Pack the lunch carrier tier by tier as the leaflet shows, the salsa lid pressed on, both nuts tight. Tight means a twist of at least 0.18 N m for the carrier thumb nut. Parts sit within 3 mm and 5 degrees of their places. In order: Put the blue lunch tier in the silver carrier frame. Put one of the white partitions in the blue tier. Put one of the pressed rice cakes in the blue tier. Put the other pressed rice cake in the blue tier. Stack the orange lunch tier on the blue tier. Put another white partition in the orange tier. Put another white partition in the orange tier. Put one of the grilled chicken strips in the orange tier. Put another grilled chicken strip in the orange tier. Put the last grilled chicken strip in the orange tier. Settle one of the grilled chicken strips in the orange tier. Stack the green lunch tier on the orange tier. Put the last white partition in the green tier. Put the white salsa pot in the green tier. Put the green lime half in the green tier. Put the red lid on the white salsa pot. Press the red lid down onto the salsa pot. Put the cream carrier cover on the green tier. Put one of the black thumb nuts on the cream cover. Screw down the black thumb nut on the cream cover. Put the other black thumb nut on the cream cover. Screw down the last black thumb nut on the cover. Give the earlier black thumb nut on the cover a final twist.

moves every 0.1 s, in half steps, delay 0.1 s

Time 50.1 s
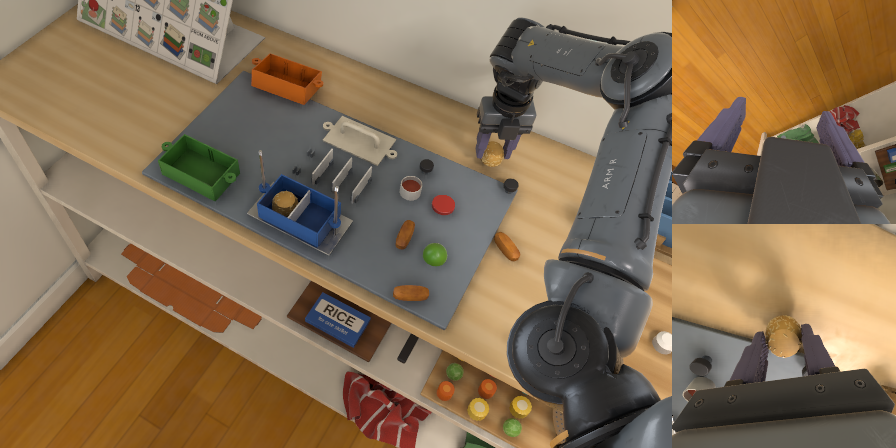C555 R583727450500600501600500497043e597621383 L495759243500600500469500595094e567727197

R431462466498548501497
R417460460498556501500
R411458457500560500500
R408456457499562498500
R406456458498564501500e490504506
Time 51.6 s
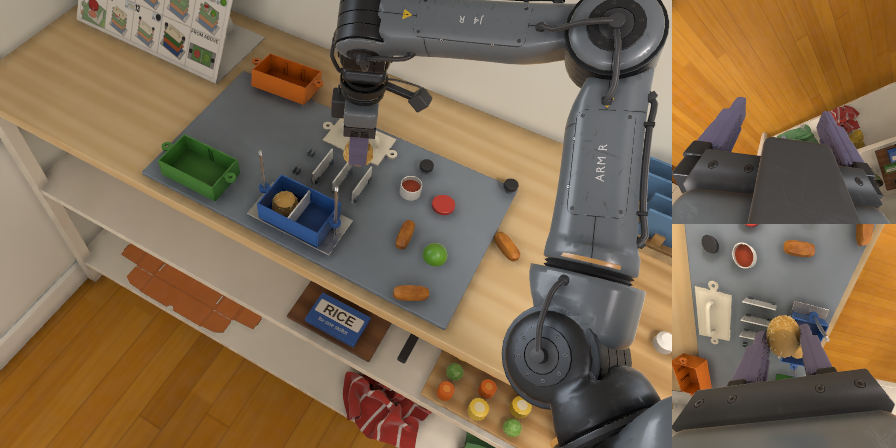C555 R511690417500600500485500401040e575604381 L495759243500600500469500595094e567727197

R435508468500544500500e455508508
R452542476498534501500e468530521
R474558488499520503500
R493564497
R500564500500500500500
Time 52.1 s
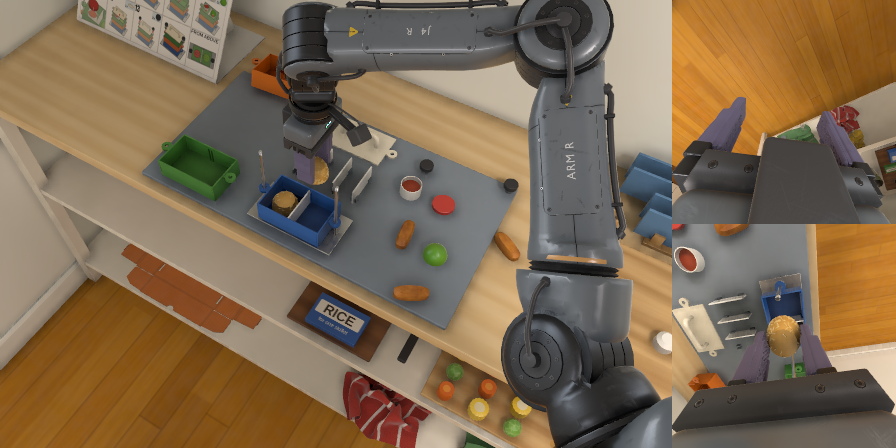C555 R495695409500600500449500414040e563606384 L495759243500600500469500595094e567727197

R500560500
R500560500
R500558500
R500550500
R500538500
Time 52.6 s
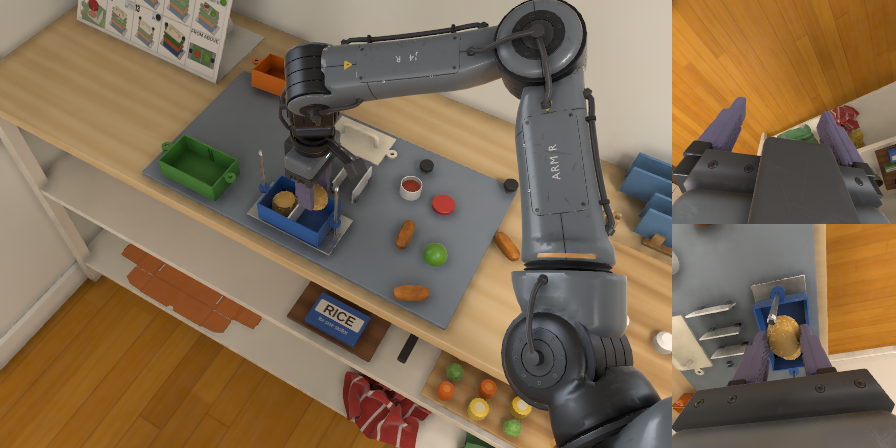C555 R495712409500600500449500414040e561614388 L495759243500600500469500595094e567727197

R501520502
hold
hold
hold
R500522500
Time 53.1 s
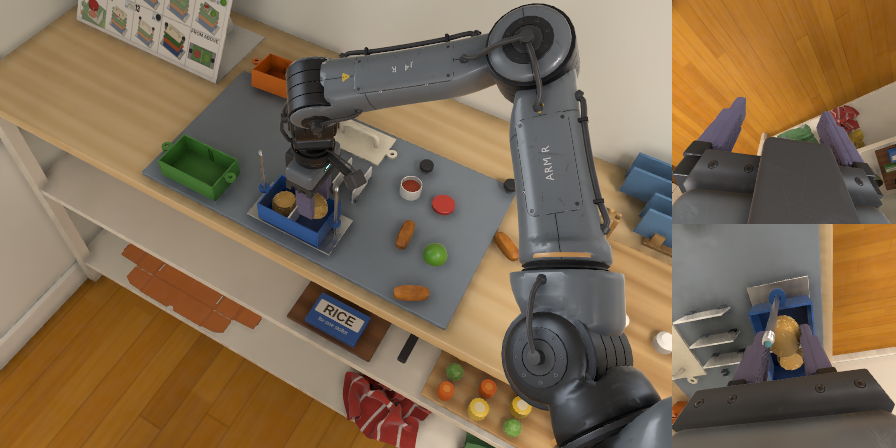C555 R495718409500600500449500414040e560616388 L495759243500600500469500595094e567727197

R499544498
R499546498
R500540500500500500512
R500524500
hold
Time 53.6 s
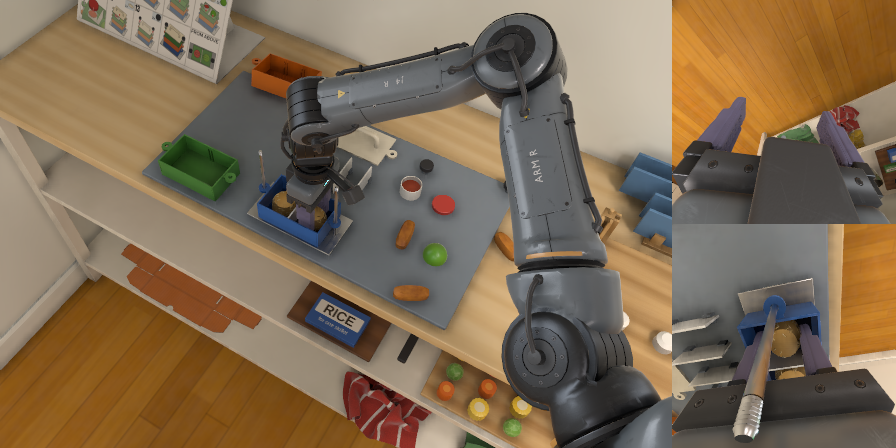C555 R495728409500600500449500414040e557621390 L495759243500600500469500595094e567727197

hold
hold
hold
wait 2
R500478500
R501456502
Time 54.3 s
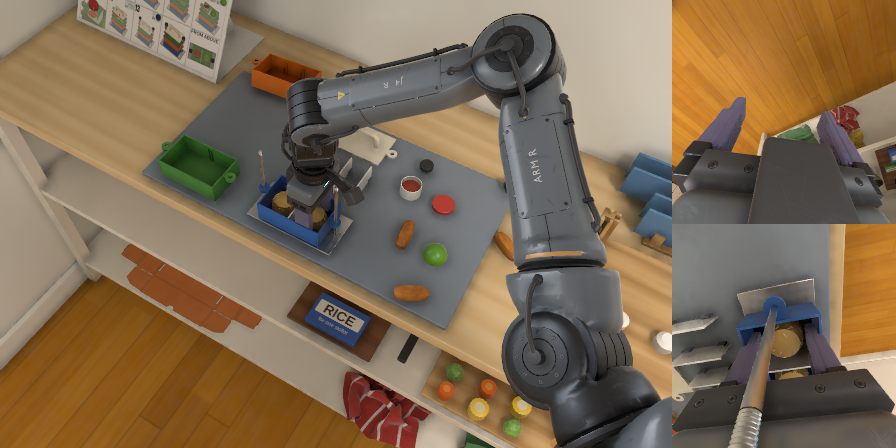C555 R495728409500600500449500414052e557621390 L495759243500600500469500595094e567727197

R500440507499494498500
R498436516498486497500
R498456534496472491500
R499482553495456484460
R498496560495448482460
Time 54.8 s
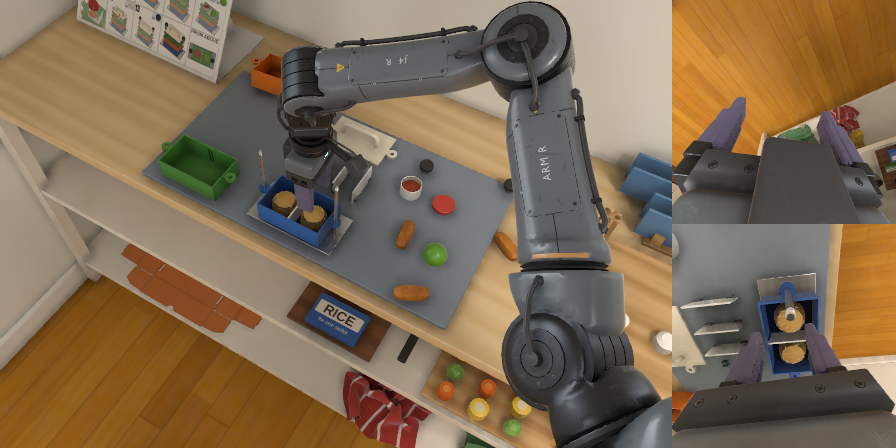C555 R495714414504600499460500408052e556615388 L495759243500600500469500595094e567727197

R498500563497448481460
R498504563498448482500
R499504565501448483460
R499502565505448482472
R497502566505448482500
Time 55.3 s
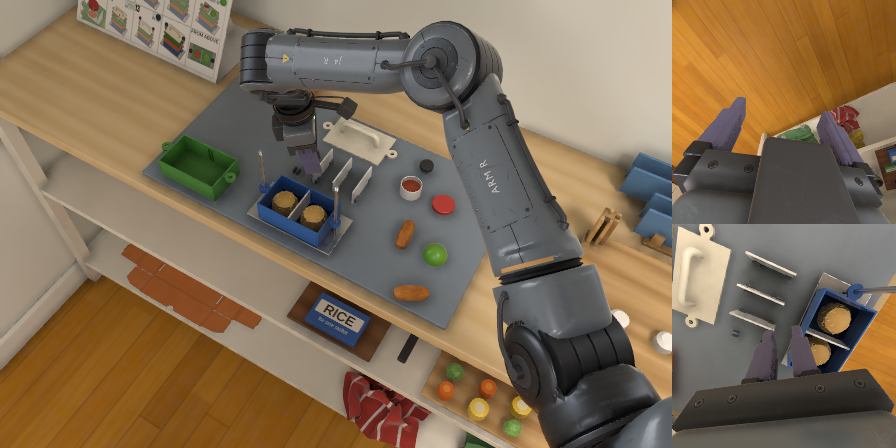C555 R495714431521598502509500400014e534619384 L495759243500600500469500595094e567727197

R494502580509440480500
R495502596514428477500
R490502604516422478500
R488500610520418480500
R486500611524416482500
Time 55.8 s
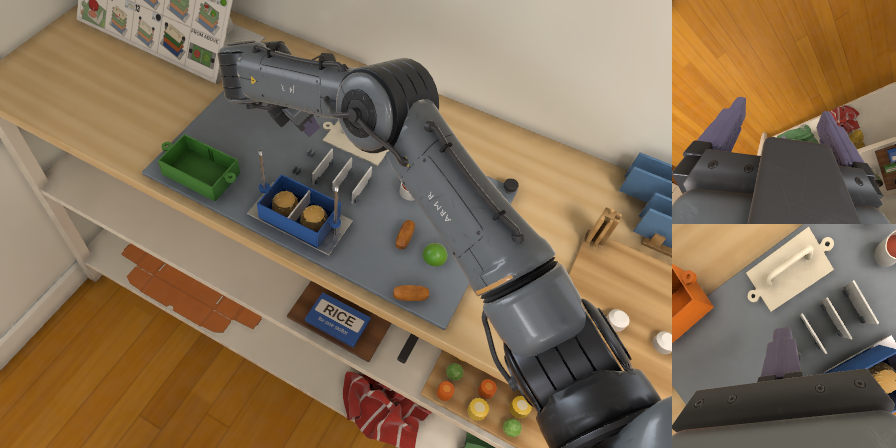C555 R493714455532591528566500425000e517627378 L495759243500600500469500595094e567727197

R483500611527416487500
R480500610531418492500
R478500607531418497500
R478500599529422500500
R478500588525428505500
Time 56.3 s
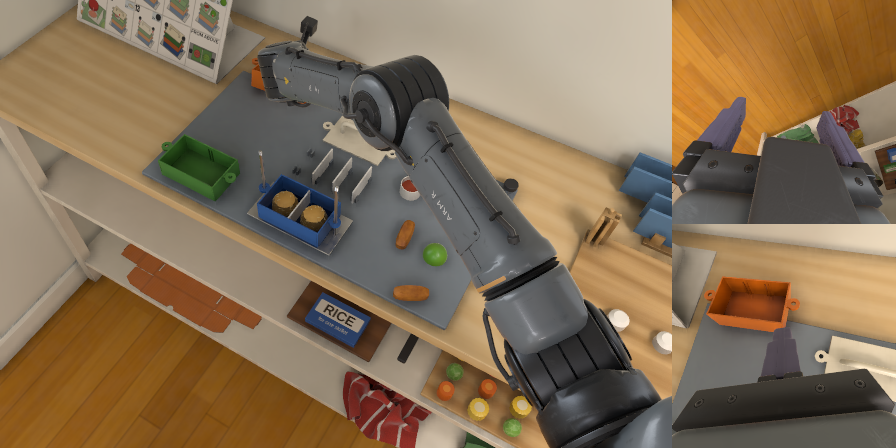C555 R489714485504576565600499495000e523628382 L495759243500600500469500595094e567727197

R483500566519442507500
R487502542513462506500
R490502521508478505500
R497502507
hold
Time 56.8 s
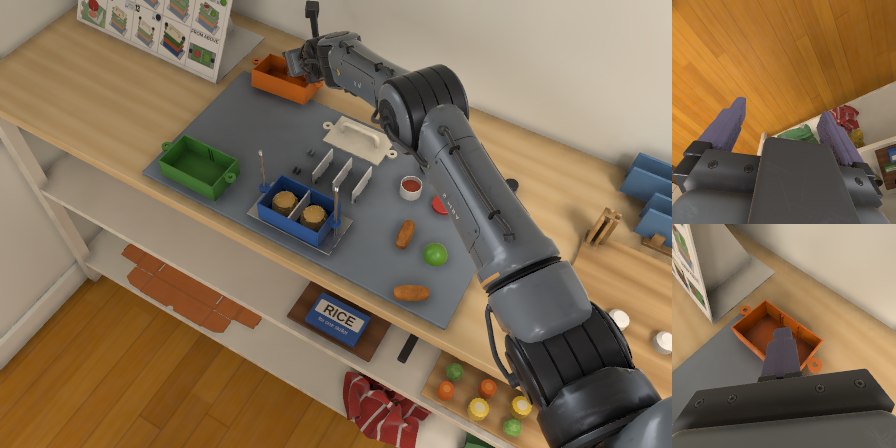C555 R484714501470565570592499540000e531637388 L495759243500600500469500595094e567727197

hold
hold
hold
R500518500
R499536498
R501544497
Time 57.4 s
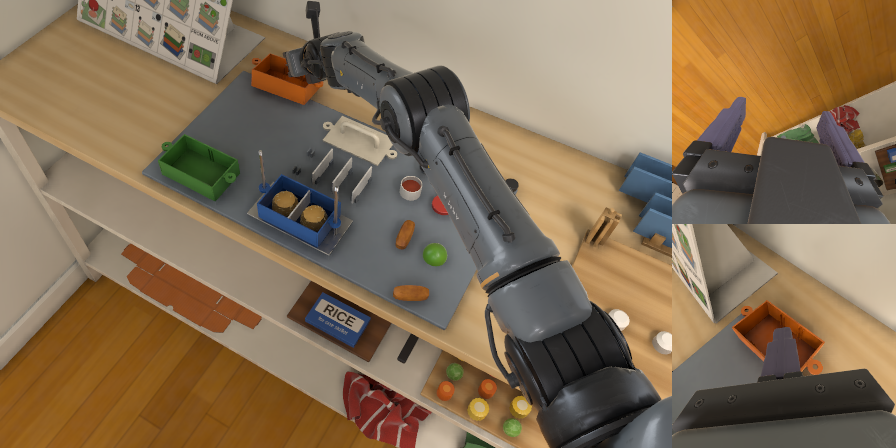C555 R484716502469564570592500540000e531639388 L495759243500600500469500595094e567727197

R498542494
R495530482493500497500
R488512467488500496500
R485504458484500494500
R485504455483500492500
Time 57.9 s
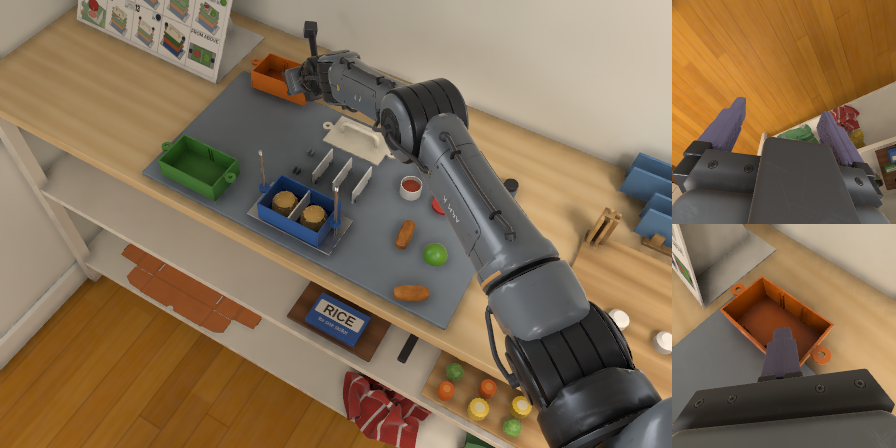C555 R483725497470568567592500540000e531642389 L495759243500600500469500595094e567727197

R486504452483500492500
R486504449483500492500
R486504452483500492500
R484502453483500492500
R486502452481500493500
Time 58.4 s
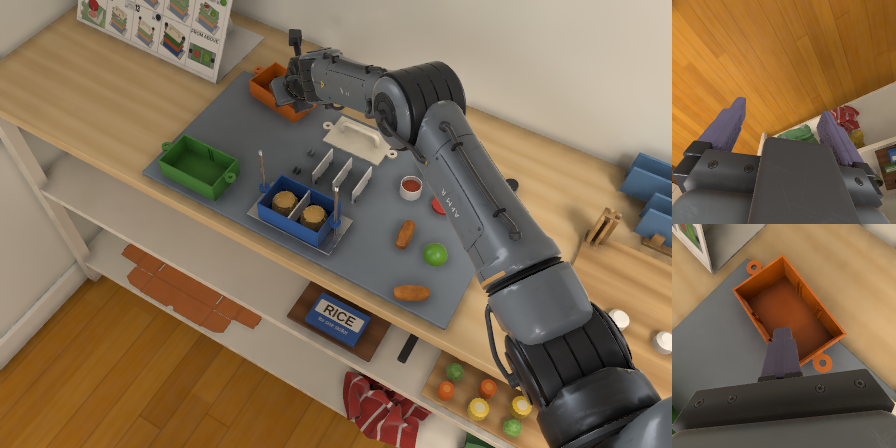C555 R479726484476580555592500540000e528634386 L495759243500600500469500595094e567727197

R486502452481500493500
R486504452483500492500
R486502452483500492500
R486504452483500492500
R486502452483500492500
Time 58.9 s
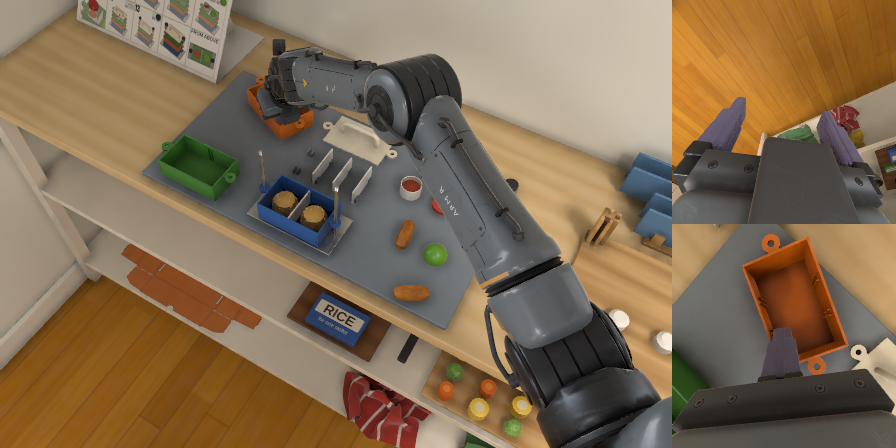C555 R475726471482590541592500540000e526629384 L495759243500600500469500595094e567727197

R486502452483500492500
R486502452483500492500
R486502452481500493500
R486502452481500493500
R487500458484500494500
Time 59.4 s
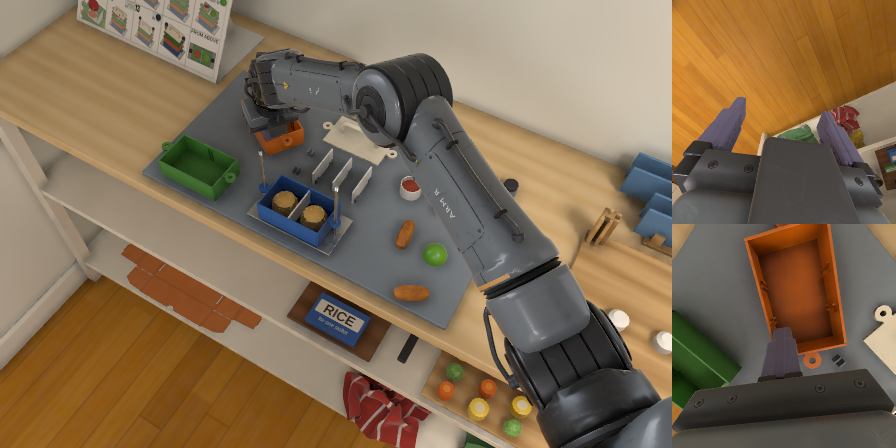C555 R471727457489596525592500540000e522627381 L495759243500600500469500595094e567727197

R490500466488500493500
R494500480493500497500
hold
hold
hold
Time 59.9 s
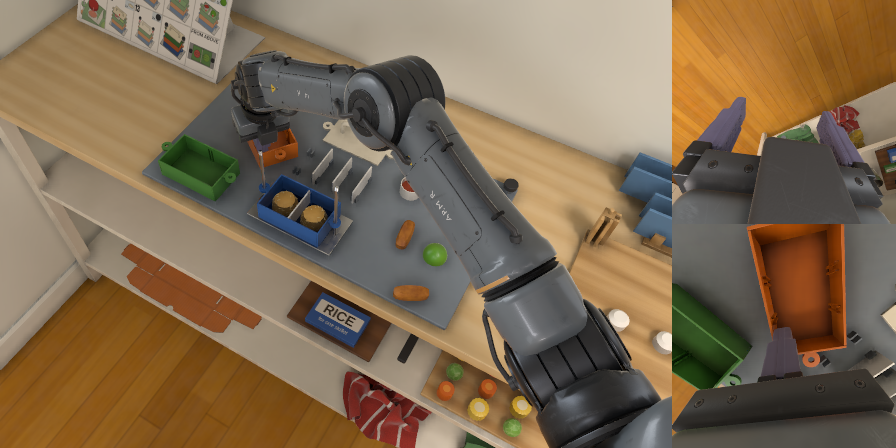C555 R469727449493598516592500540000e520627380 L495759243500600500469500595094e567727197

R500480500
R502460503
R506460520
R514472536499500498540
R515484542499500498540
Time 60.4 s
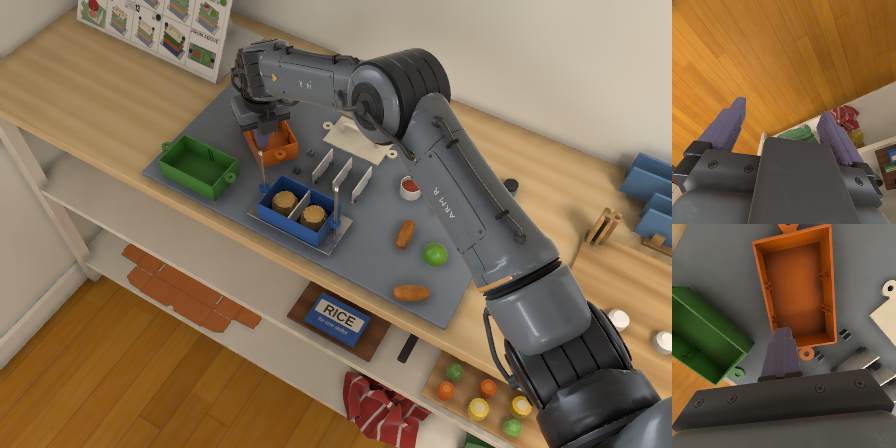C555 R469721451492598516592500540000e521624379 L495759243500600500469500595094e567727197

R515492538500500500540
R508496523500500500540
R503500508500500500540
R500500500500500500540
R499500498500500500540
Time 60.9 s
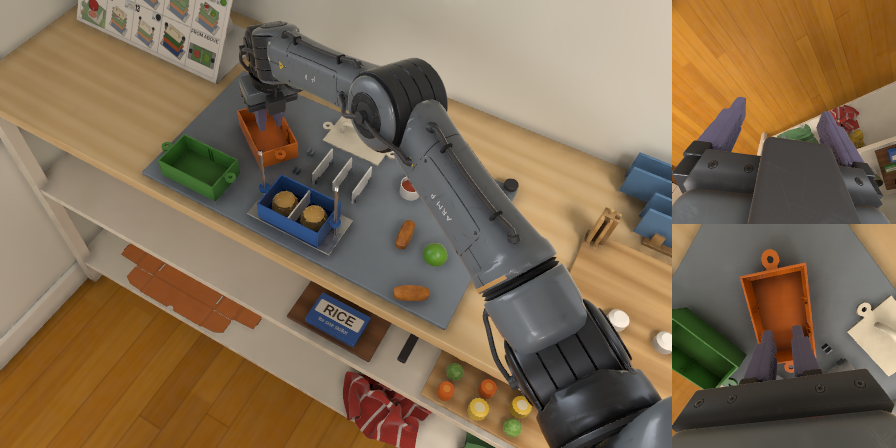C555 R472718459493599516592500540030e521629381 L495759243500600500469500595094e567727197

R500500500500502500540
R500500500500500500535
hold
hold
hold
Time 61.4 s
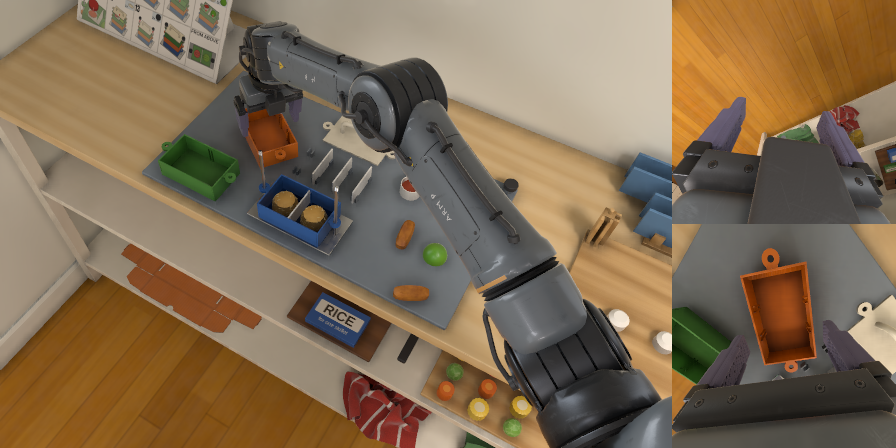C555 R472718459493599516592500540094e521629381 L495759243500600500469500595094e567727197

R498520501
R498542501
R502548499502502499500
R500540500
R498522501501500502500
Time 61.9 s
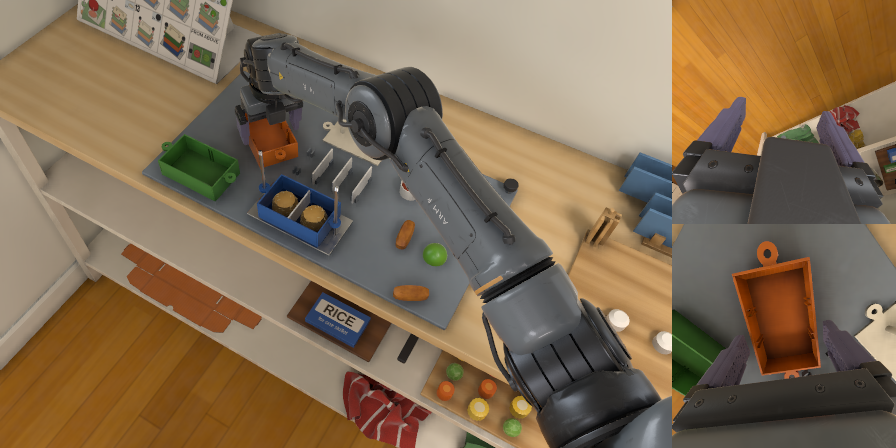C555 R472725459494598516592499540094e520634382 L495759243500600500469500595094e567727197

hold
R500500500
R500500500500500500460
R500500500500500500460
R500500500500500500460
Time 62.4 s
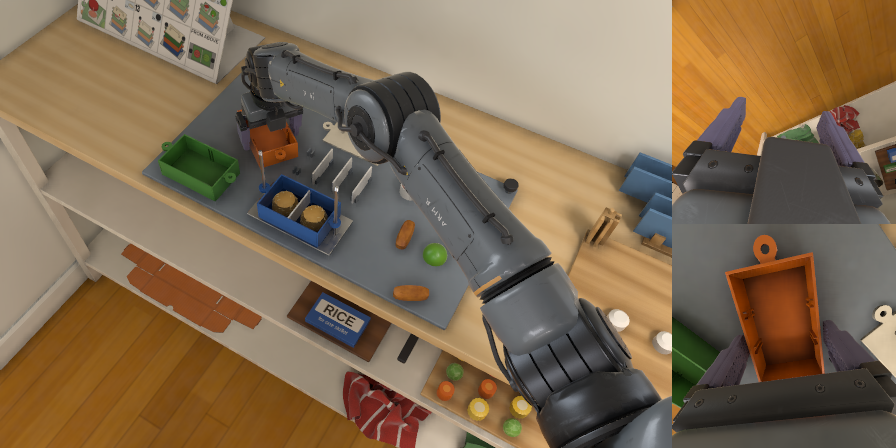C555 R472728459493598517592500540094e520635382 L495759243500600500469500595094e567727197

hold
hold
R500500500500500500460
R500500500500500500490
R500500500500500500490
R500500500500500500490
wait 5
R500480500
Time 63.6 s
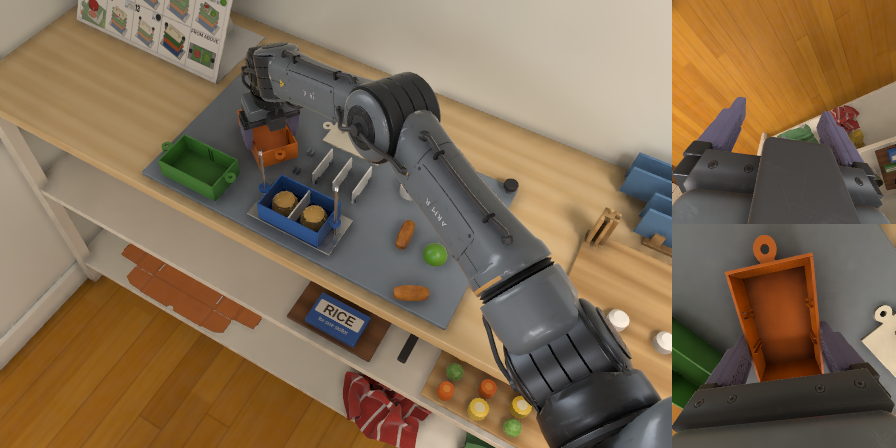C555 R472728459493598517592500540081e520635382 L495759243500600500469500595094e567727197

R500454500
R497422499
R501400497499498498500
R506394487499494498500
R511400469500488500500
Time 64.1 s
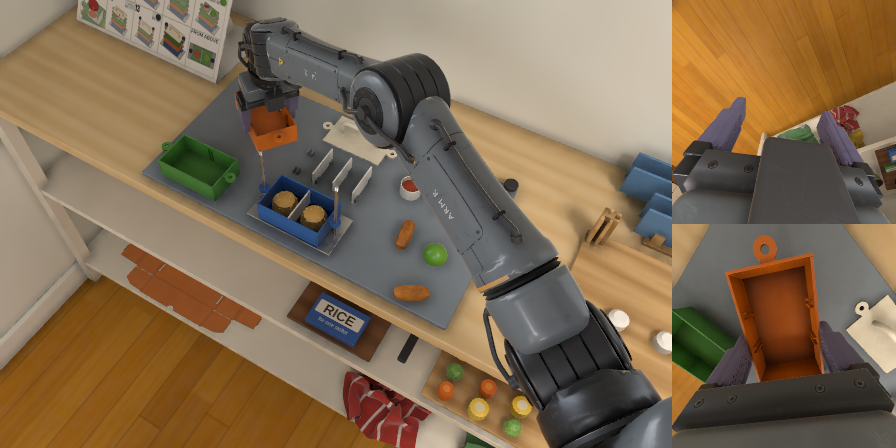C555 R472713459493598516592500540081e522625380 L495759243500600500468500595094e567727197

R524422444500480500500e533394462
R535444421499470498500
R542458402499464498500
R543462394499462498500
R541468400497462499500
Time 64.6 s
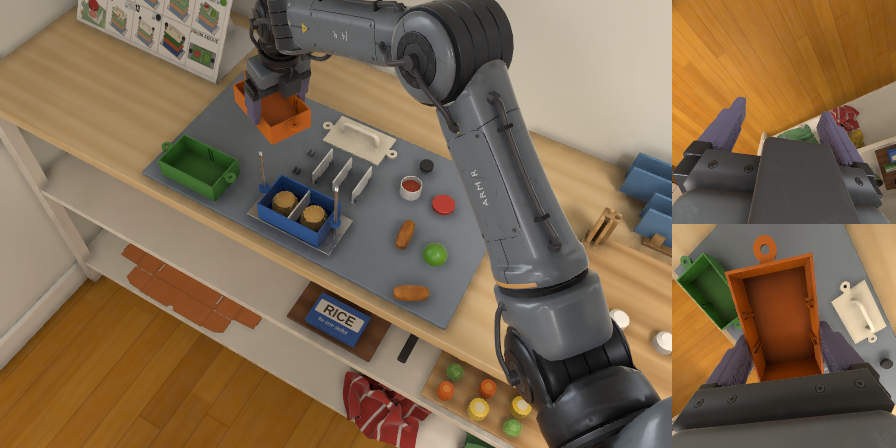C555 R479693441489598515580500560081e533597369 L495759243500600500469500595094e567727197

R537472410497466499500e553440454
R534480416500468500500e582464488
R530490421500470500500e608490521
R525512436499476498500e591516539
R516542461499484498500e552536547
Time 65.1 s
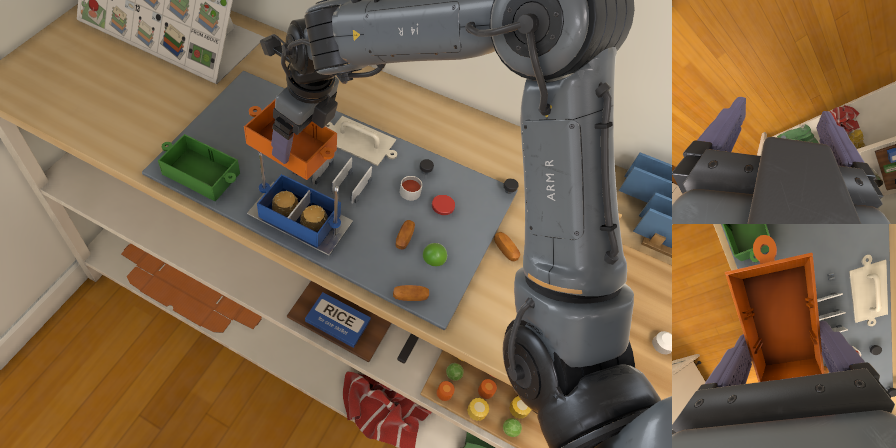C555 R490686417485598511557500582081e554583362 L495759243500600500469500595094e567727197

R504556481e524542549
R498548494500496500500e508536538
R499532498
hold
hold
